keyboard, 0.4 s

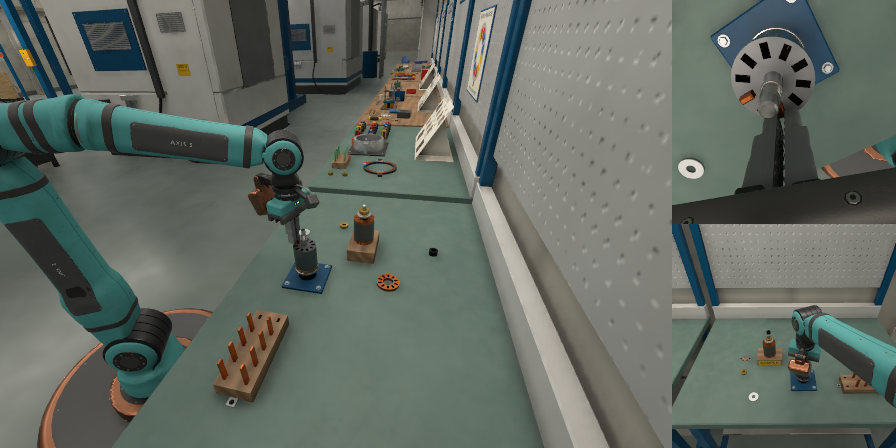R -122 433 644, 0 100 0, -52 0 -86, 4. Camera 555, -2 52 85, 100 3 0

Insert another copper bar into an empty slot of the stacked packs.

> a2 r5 z15
